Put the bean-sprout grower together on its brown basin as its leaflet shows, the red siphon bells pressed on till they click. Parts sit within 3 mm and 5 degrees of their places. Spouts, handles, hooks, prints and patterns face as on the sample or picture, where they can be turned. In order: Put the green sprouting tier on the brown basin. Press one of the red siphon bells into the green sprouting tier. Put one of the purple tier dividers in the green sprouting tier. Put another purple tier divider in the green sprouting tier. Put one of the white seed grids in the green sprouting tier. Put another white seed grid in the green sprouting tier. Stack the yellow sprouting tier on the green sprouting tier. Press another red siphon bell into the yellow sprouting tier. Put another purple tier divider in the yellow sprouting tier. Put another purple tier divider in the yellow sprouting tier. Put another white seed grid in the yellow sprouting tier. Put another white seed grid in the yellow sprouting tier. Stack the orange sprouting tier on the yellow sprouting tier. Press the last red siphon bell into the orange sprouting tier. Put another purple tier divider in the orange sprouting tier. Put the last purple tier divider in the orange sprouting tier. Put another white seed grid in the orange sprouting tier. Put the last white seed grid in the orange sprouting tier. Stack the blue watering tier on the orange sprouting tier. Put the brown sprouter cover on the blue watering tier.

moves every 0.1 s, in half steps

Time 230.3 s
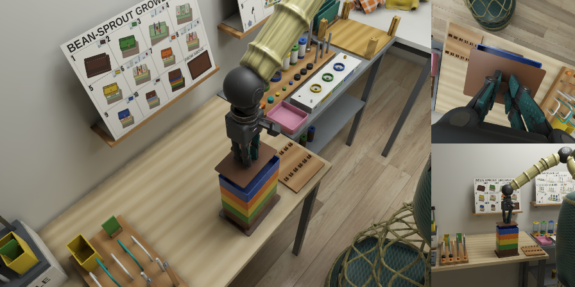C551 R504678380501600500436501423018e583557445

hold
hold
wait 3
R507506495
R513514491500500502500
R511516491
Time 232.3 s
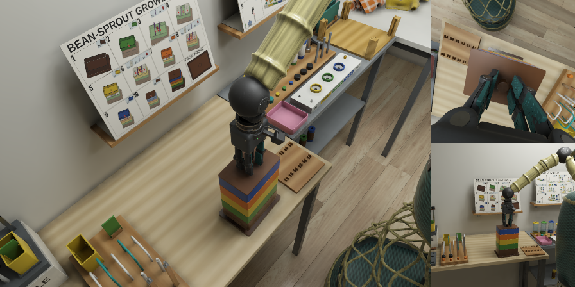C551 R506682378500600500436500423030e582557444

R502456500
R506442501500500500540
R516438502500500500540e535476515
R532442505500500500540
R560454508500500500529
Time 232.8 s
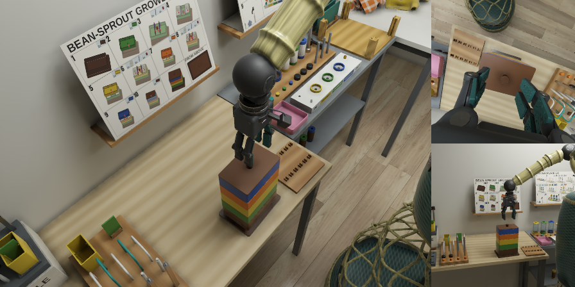C551 R510668379500600500436500423073e590551446

R581462510e566462526
R591470511e567466530
R589478512e566470528
R575484511
R560486508
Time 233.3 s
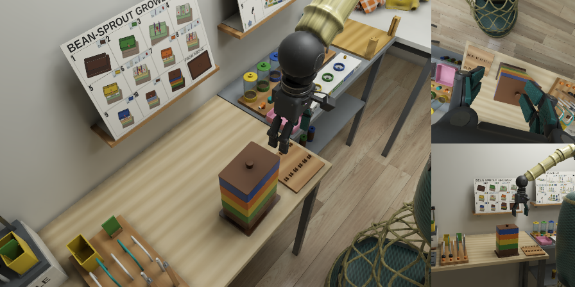C551 R532660382499600500436499423080e608542453

R540490504
R524496502
R510498501
hold
hold
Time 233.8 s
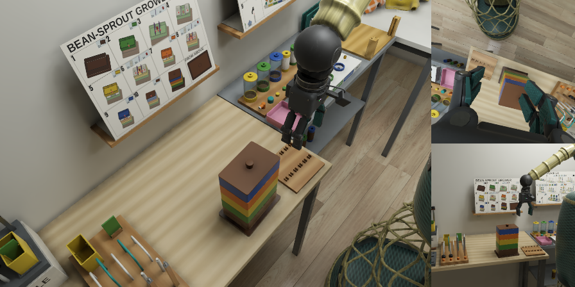C551 R538658382500600500436500423080e613539454

hold
hold
hold
hold
hold
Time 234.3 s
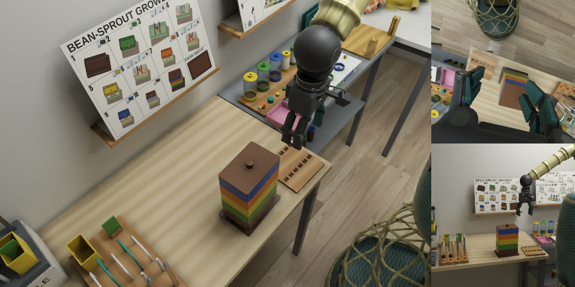C551 R538658382500600500436500423080e613539454

hold
hold
hold
hold
hold
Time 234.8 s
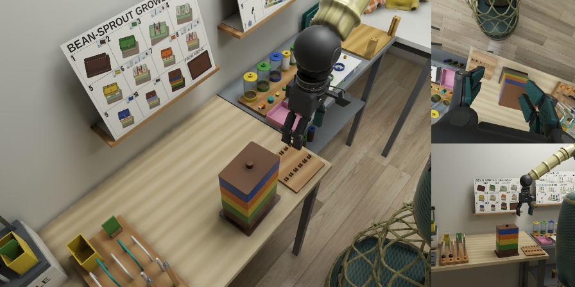C551 R538658382500600500436500423080e613539454

done
